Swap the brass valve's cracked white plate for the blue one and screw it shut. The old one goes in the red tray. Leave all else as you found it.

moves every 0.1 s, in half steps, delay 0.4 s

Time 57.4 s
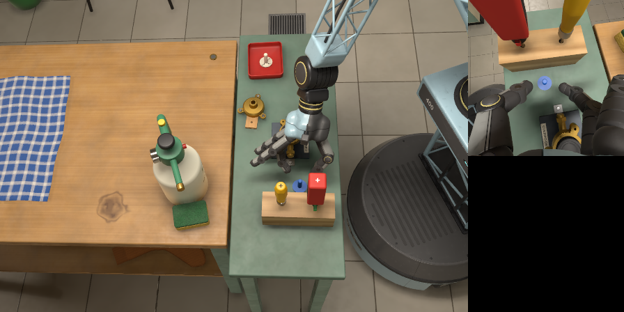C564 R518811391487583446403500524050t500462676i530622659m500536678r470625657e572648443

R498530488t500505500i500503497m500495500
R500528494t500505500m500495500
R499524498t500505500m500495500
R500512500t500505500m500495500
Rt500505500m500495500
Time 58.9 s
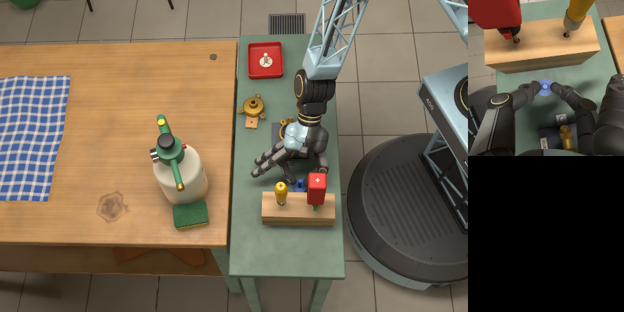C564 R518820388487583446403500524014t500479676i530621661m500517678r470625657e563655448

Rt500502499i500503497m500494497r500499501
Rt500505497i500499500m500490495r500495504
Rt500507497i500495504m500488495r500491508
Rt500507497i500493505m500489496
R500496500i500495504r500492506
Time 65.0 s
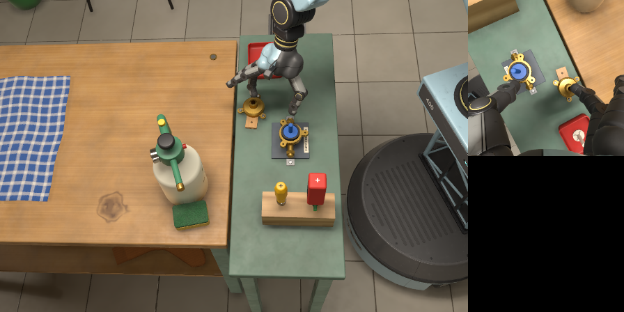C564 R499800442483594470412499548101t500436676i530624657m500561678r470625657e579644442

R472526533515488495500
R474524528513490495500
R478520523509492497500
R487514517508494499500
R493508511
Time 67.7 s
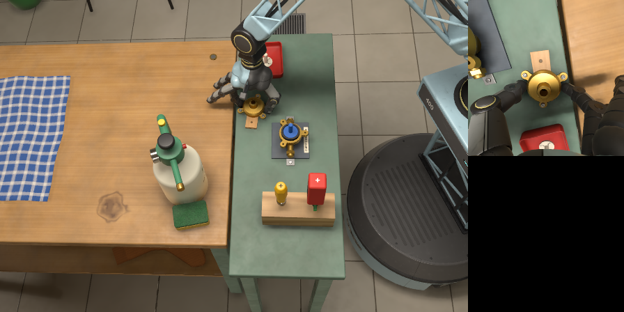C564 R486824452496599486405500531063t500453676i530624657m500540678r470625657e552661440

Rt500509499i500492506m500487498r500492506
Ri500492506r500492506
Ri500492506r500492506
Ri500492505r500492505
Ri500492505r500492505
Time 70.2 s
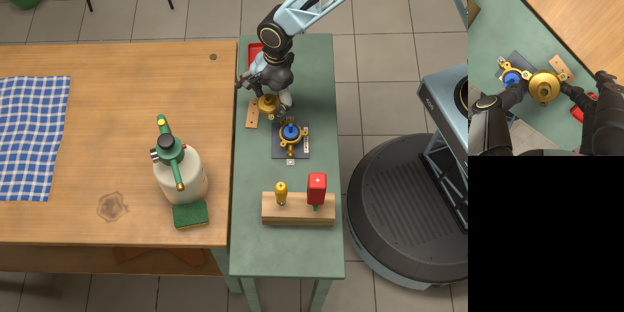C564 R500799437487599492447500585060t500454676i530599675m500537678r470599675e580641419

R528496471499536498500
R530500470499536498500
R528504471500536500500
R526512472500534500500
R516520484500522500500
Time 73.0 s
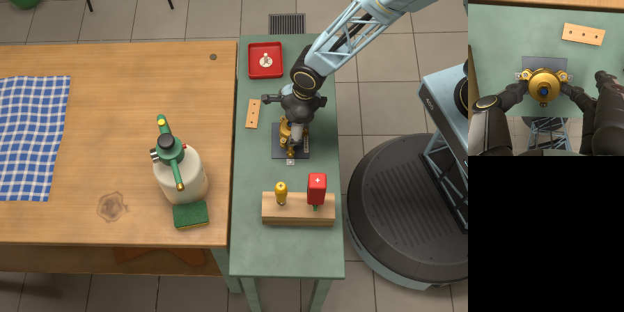C564 R514811424485599501504499600060t500454676i530599675m500537678r470599675e580642406

R500502500
R500504500
R500504500
R500504500
hold
R500502500
R500504500
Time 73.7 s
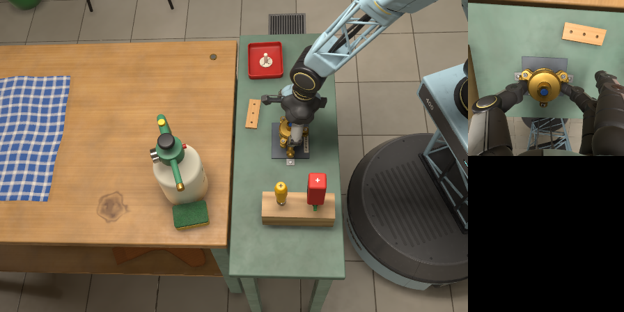C564 R514812424485599501504499600060t500454676i530599675m500537678r470599675e579642406

R500506500
R500506500
R503506501
R503504501
R500502500
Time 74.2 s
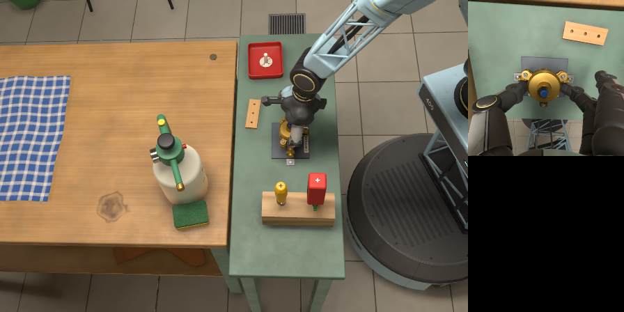C564 R514813424485599501504499600060t500454676i530599675m500537678r470599675e577643406

R500502500
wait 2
Rt500504500m500494499
R500500500t500499500m500499500
Rm500501500
Rt500499500
Rt500499500m500501500
Rt500499500m500501500
Rt500495500i500502499m500505500r500502499
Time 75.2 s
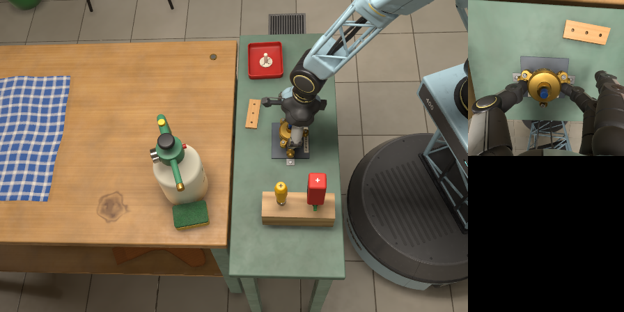C564 R514814424485599501504499600064t500452676i530599675m500540678r470599675e577643407

R500496500t500491500i500513492m500512500r500513492
R503484501t500491500i500519488m500513500r500519488
R506470500t500494500i500518487m500509500r500518487
R510454499t500498500i500512491r500512491
R510446499t500501500i500508493r500508493
R508454499t500502500i500505495r500506495
R504468501i500503497
R502484499
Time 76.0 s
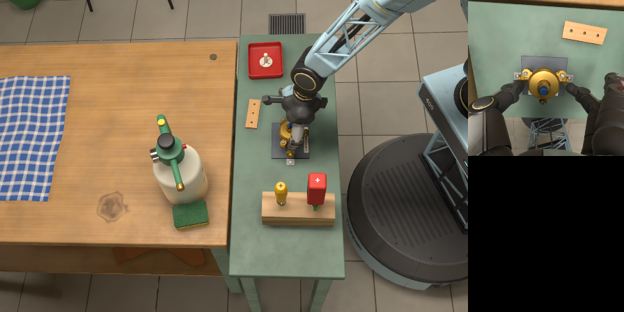C564 R515810424485599501504499600085t500443676i530617663m500552678r470617663e583640406

hold
hold
hold
Rt500499500i500499501m500502500r500499501
Rt500489503i500491508m500512502r500491508
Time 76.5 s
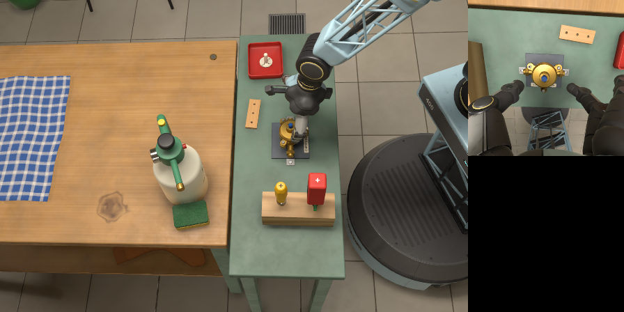C564 R516800424485599501504499600084t500445676i530624657m500552678r470624657e591637405

Rt500479503i500479515m500525502r500480514
Rt500468501i500472518m500528501r500473518
Rt500471498i500474515m500526498r500479513
Ri500484508m500516498
Rt500491497m500509498r500500499
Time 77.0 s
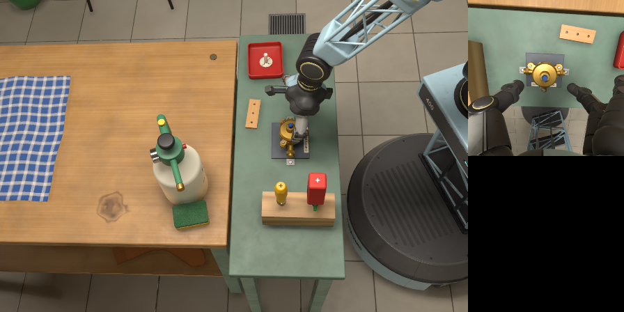C564 R516800424485599501504499600104t500436678i530617664m500563680r470617664e591637405

Rr500504497
Rr500505496
R496488495499496498500
R491468486501488497500r500506496
R488444477501476497500r500506496
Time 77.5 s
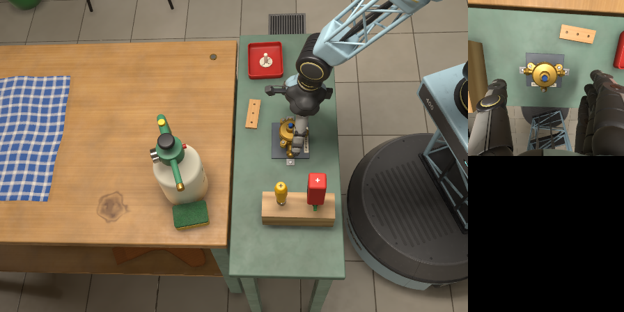C564 R516800424485599501504499600152t500408677i530591678m500590679r470590680e591637405

R484424466501468496500r500506496
R478412461499464496500r500506496
R476408457498464501500r500506496
R478406457498470505500r500506496
R481406458494478513500r500506496
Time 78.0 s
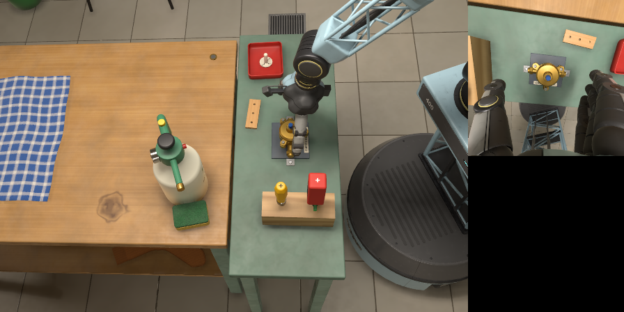C564 R514792420487599500491499600152t500408676i530591678m500591678r470589681e599634407

R483420453491486522500r500506496
R491440444488494532500r500506496
R497462431487498534500r500506496
R502480421485500535500r500506496
R503490414485500535500r500506496
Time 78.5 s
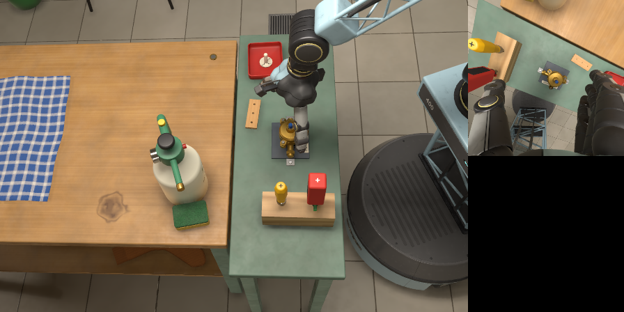C564 R508766408481598493464499593152t500407676i530591678m500591678r470589681e617630415

R505496411485500535500r500506496
R507500411485502535500r500506496
R506504415486502533500r500506496
R507502417487502528500r500506496
R507500423491504522500r500506496
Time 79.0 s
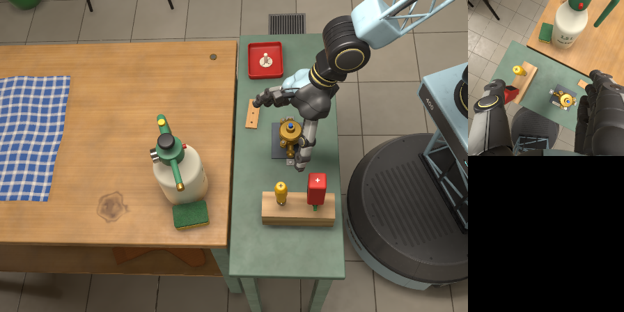C564 R507758387452586481462499593152t500407676i530591678m500591678r470589681e630628422

R506502432493506517500r500506496
R506502434493506517500r500506496
R505500437494508513500r500506496
R503500444498510507500r500506496
R501500449499512503500r500506496
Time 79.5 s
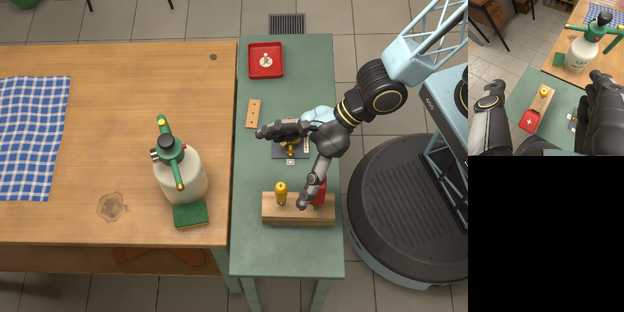C564 R508758364431568475466500594152t500407676i530591678m500591678r470588681e628628418

R502502453498512501500r500506496
R502500451500512500500r500506496
R504508452501516497500r500506496
R504516452501520496500r500506496
R507524453502524493500r500506496
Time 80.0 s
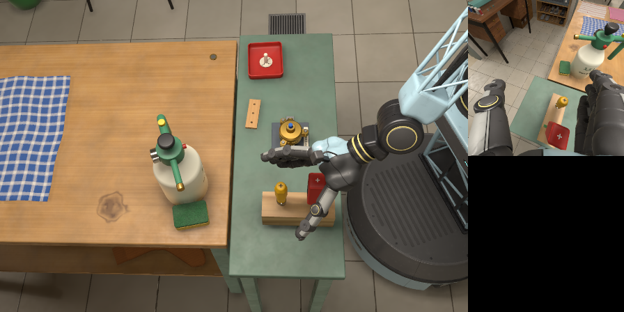C564 R509758348424562481475500597152t500407676i530591678m500591678r470588681e622629410

R511538454500528489500r500506496
R514556455500532487500r500506496
R517570458500534487500r500506496
R519578464500536487500r500506496
R520584472498536488500r500506496
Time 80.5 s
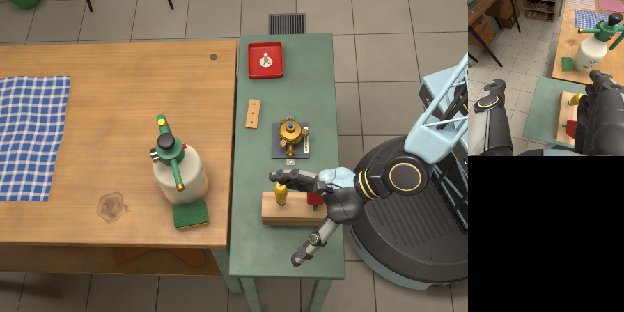C564 R510763337425566495493500600152t500407676i530591678m500591678r470588681e614632397

R520588474496536489500r500506496
R519588476496534489500r500506496
R519584476496532489500r500506496
R515564482497524491500r500506496
R509540488498516494500r500506496
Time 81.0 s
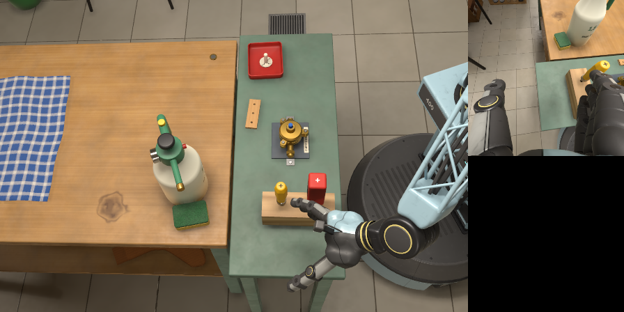C564 R516784328435574517526500597152t500407676i530591678m500591678r470588681e599643374

R505522496497510497500r500506496
R503514497r500506496
R502506499499502498500r500506496
R500502500r500506496
Rr500506496
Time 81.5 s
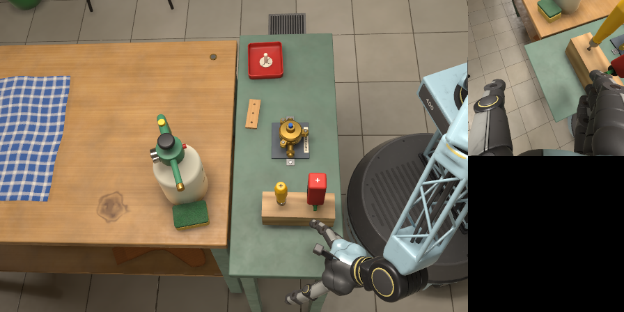C564 R520801323447579530549500587152t500407676i530591678m500591678r470587681e590652362

Rr500506496
Rr500506496
Rr500506496
Rr500506496
Rr500506496
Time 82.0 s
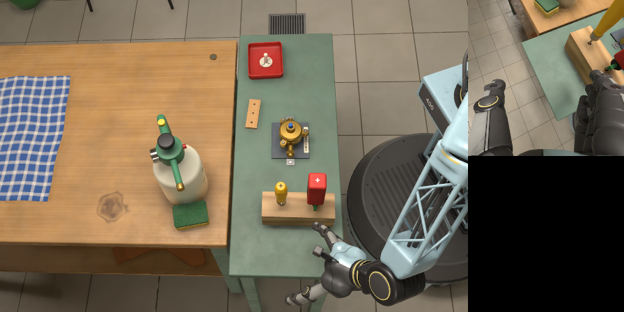C564 R520802323448580530550500587152t500407676i530591678m500591678r470587682e589653361

R501500502r500506496
R501506515r500506496
R500512530r500506496
R500514536r500506496
R499512534r500506496
R501508527r500506496
R502506525r500506496
R502506523r500506496
R502506523r500506496
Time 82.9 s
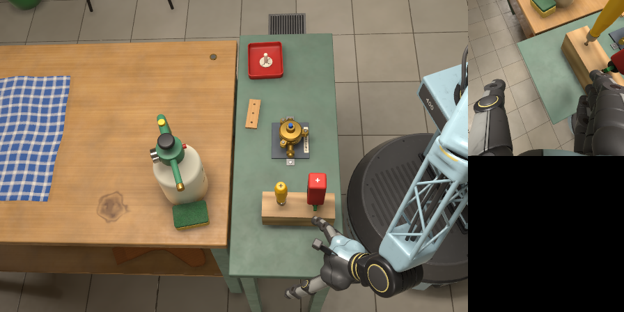C564 R520805329448580530550500587152t500407676i530591678m500591678r470587682e589652363

R501504515i500503498r500506496
Ri500502499
Ri500504498r500506496
Ri500505498r500506496
R500498500t500501500i500502498m500499500r500503496
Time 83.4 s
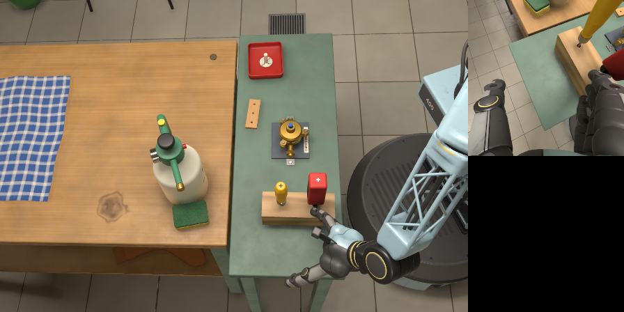C564 R520807335448580530549500587152t500407676i530588679m500591678r470586682e589652364

R498494484t500505500i500498499m500495500r500499496
R499490466501502502500t500508500i500494499m500492500r500495497
R503482471505510507500t500510500i500490500m500490500r500493498
R509474490508520512500t500510500i500489500m500490500r500492499
R512470509510526518500t500509499i500490499m500490499r500491499
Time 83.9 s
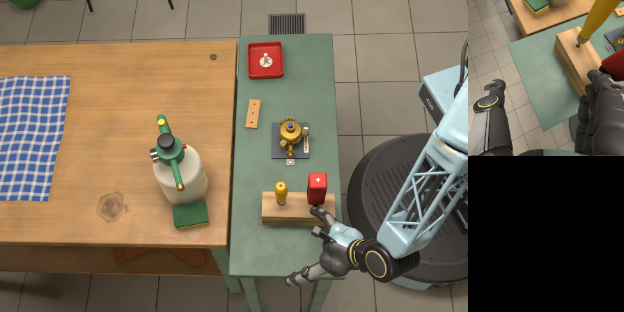C564 R520806333448580530550500587152t500410676i530587678m500587679r470585680e589652364

R511472519512528517500t500507499i500490499m500490499r500490499
R512474523514528516500t500506500i500490500m500490500r500490500
R511472526516528516500t500506500i500489500m500490500r500489500
R511472526518528515500t500507500i500488501m500489500r500489500
R512474523518528515500t500508500i500489500m500488500r500489500
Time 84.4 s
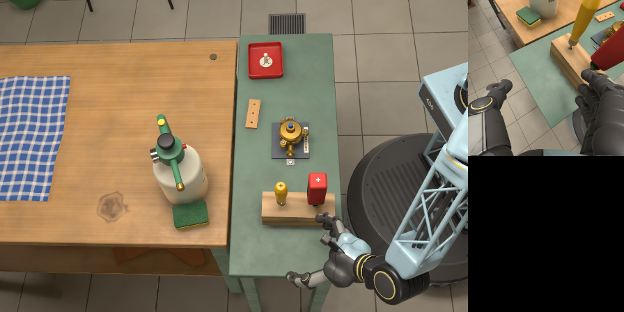C564 R522799333446571545565500576126t500423676i530571678m500572678r470573678e591654358

R511474524518528515500t500509499i500495500m500495500r500495500
R511474526519530512500t500509499i500496500m500495500r500495500
R509474525520530510500t500510500m500497500r500496500
R508476523520528510500t500499500m500499500r500499500
R507480519520528510500t500502500i500497500m500496500r500497500e491534463
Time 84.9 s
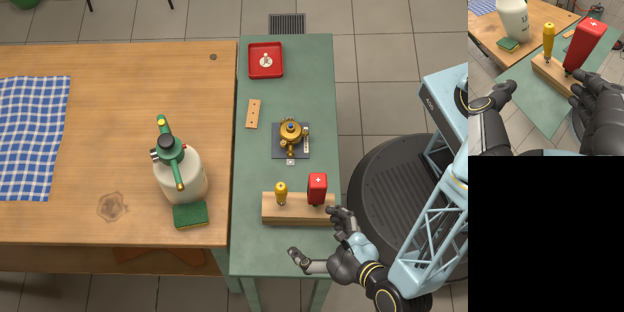C564 R526792340452556568582500557102t500432676i530556678m500557678r470558678e592659351

R505484515522528507500i500499500m500499500r500499500
R503490509522528507500t500506500
R501494508521528505500t500504500i500499500m500499500r500499500
R498496505517522505500t500506500i500498500m500497500r500497500
R499500503511514502500t500502500i500501500m500501500r500499500
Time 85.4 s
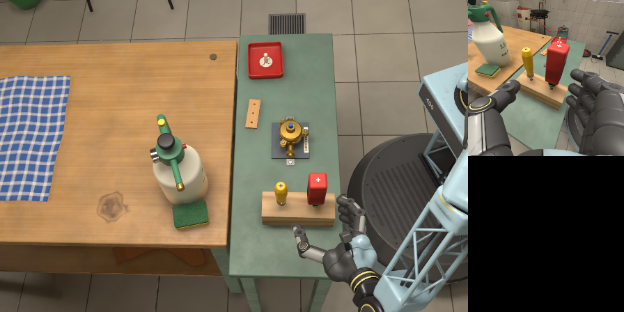C564 R528785346469538587594500533092t500438676i530554678m500554678r470554678e590666343

R501500502507508502500t500502500i500501500m500501500r500501500
hold
R498500501r500501500
R498500501502500499500
hold
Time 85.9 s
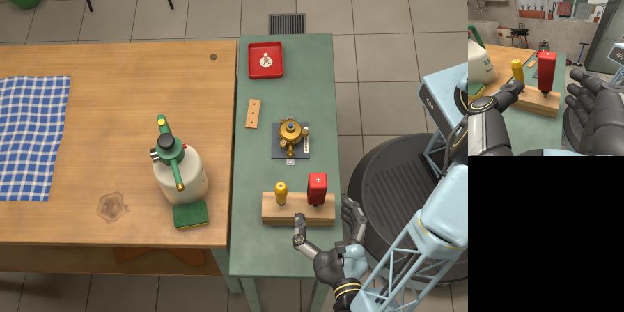C564 R529784347484525596599500516087t500443676i530554678m500554678r470553678e585675337

hold
hold
R500506523498494501500t500501500i500499500m500499500r500499500
R499512545498490501500t500505500i500495500m500495500r500495500
R495512559500492500500t500508500i500492500m500492500r500492500
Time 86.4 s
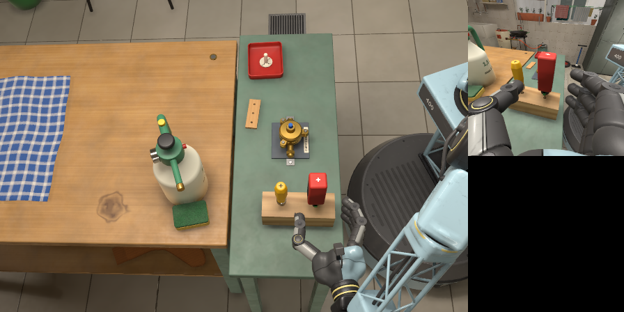C564 R528784347485524596599500516087t500443676i530554678m500554678r470554678e584676336

R490514561500494500500t500511500i500489500m500489500r500489500
R490514555t500512500i500488500m500488500r500488500
R492510543t500512500i500488500m500488500r500488500
R495506523t500512500i500488500m500488500r500488500
Rt500512500i500488500m500488500r500488500
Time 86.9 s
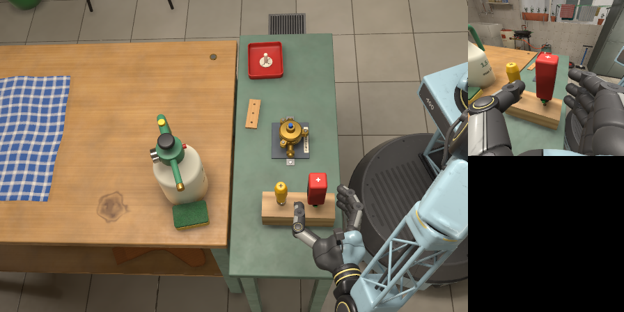C564 R527787358479524595598500522074t500450676i530547678m500547678r470547678e584673339

Rt500512500i500488500m500488500r500488500
Rt500511500i500499500m500495500r500495500
Rt500500499m500500499r500495500
Rt500510497i500494498m500495498r500495498
Rt500520493i500486496m500488496r500489496
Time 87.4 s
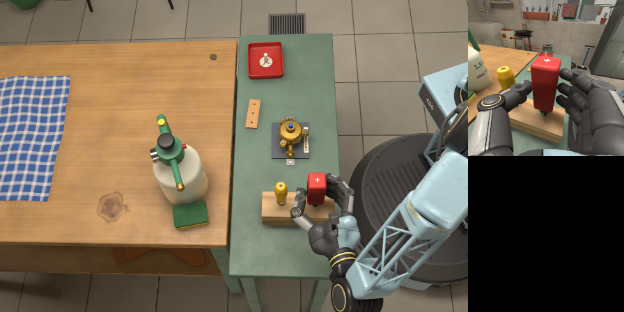C564 R526788364479524595598500522041t500465676i530531679m500530678r470530678e583672341

Rt500529489i500483495m500484496r500485495
hold
Rr500485495
Rm500484496
hold
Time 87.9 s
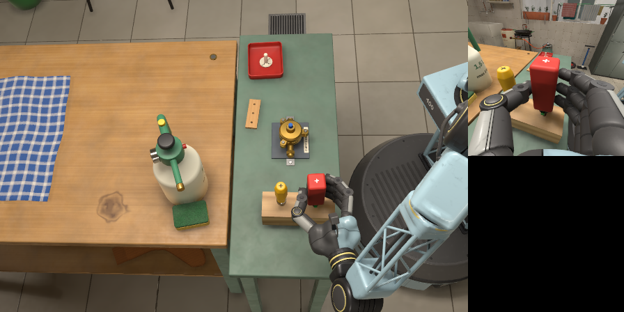C564 R526788364479524595598500522038t500468675i530530678m500529678r470528678e583672341

hold
hold
R500496500
R500494500
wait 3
R500474500
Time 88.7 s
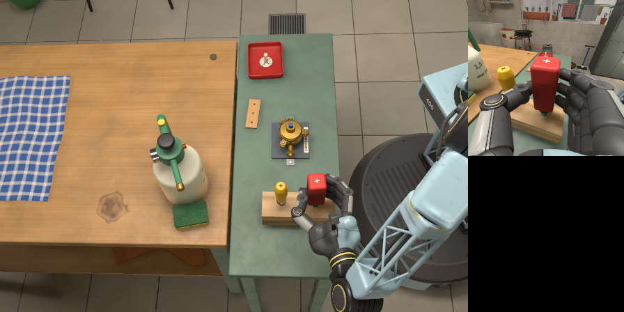C564 R526788364479524595598500522037t500469675i530530678m500529678r470528678e583672341

R500450500
R501428502
R499416504
R495414517500498500500
R487426536
R477454566503496501500
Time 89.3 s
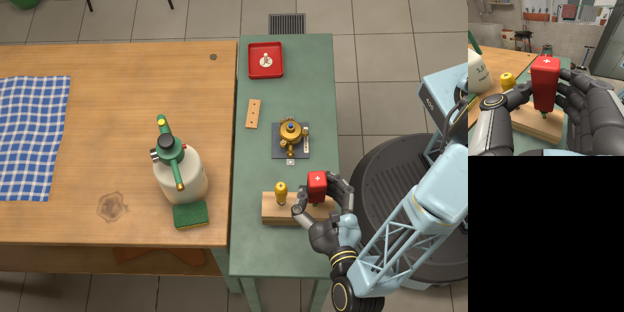C564 R526778364478524595597500522037t500469675i530530678m500529678r470528678e586666346

R468480590503496501500
R466494601502494499500
R466496601500494500500
R466496601501494502500
R465496599501494502500
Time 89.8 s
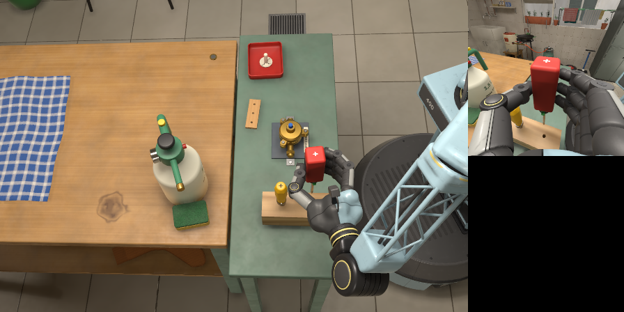C564 R522763375476524594597500525037t500469675i530530678m500529678r470528678e590654359

R466504597500494500500
R471514587500494500500e487498517
R481524555t500526491m500484495r500484495
R492528520
R497524503500498500500
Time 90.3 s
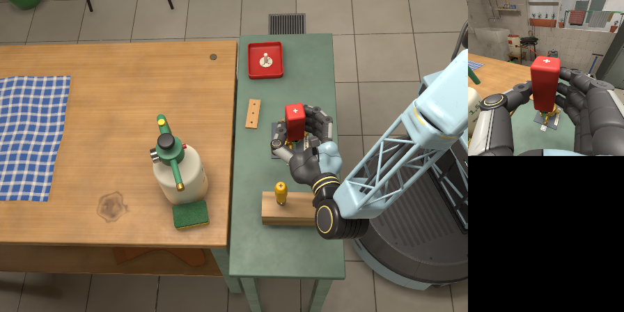C564 R512762402471524593596500530037t500469675i530530678m500529678r470528678e587649370

R499516503
R501508502
hold
R500500500
hold
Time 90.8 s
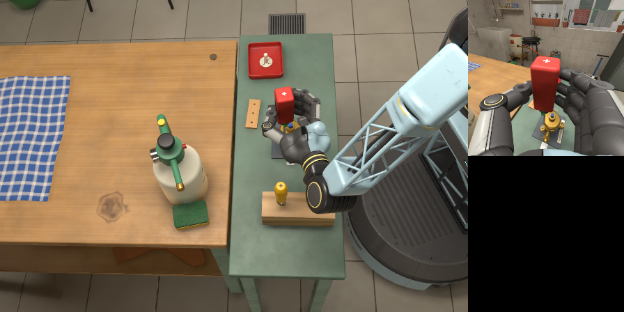C564 R508768412469523592595500532037t500469675i530530678m500529678r470528678e584652368

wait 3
R498510501
R496522499
R496526499503500501500
R499522498
R502520499
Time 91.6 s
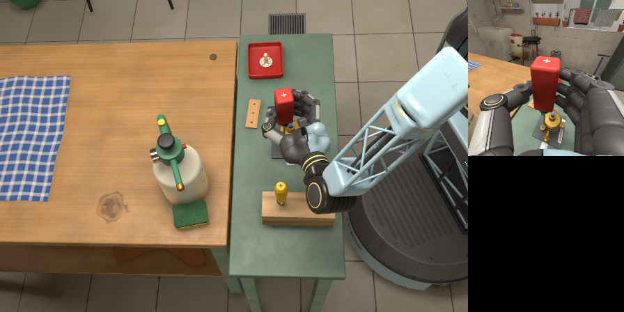C564 R508769412469524592595501532037t500469675i530530678m500529678r470528678e583652368

R500516500
R500514500
hold
hold
R498514501
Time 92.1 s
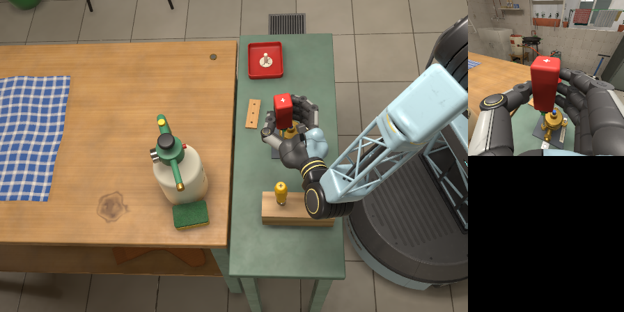C564 R508775412469522592595501532037t500469675i530530678m500529678r470528678e579656364

hold
R500514500
R500514500
hold
hold
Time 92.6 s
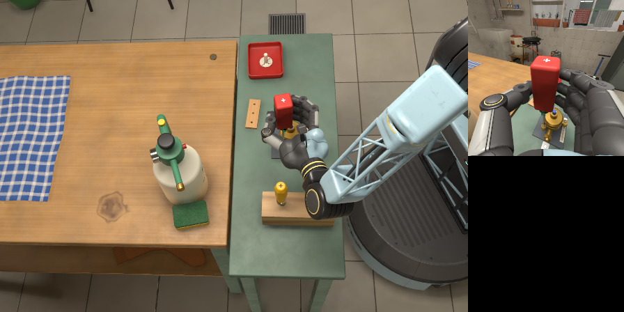C564 R508775412469522592595501532037t500469675i530530678m500529678r470528678e579657364

hold
hold
hold
R498514501
hold
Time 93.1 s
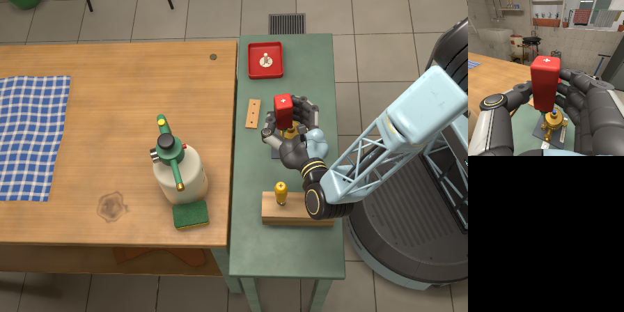C564 R508775412469522592595501532037t500469675i530530678m500529678r470528678e579657364

R500514500
R500514500
hold
hold
hold
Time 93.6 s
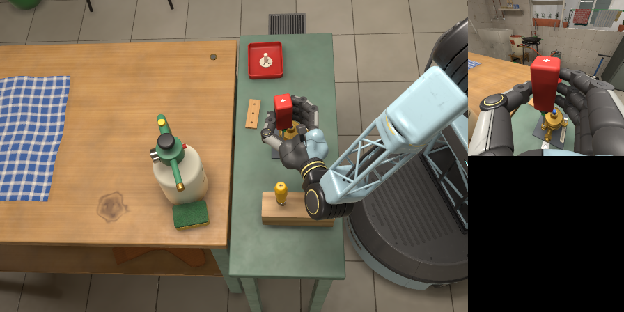C564 R508775412469522592595501532037t500469675i530530678m500529678r470528678e579657364

hold
hold
hold
R500514500
hold
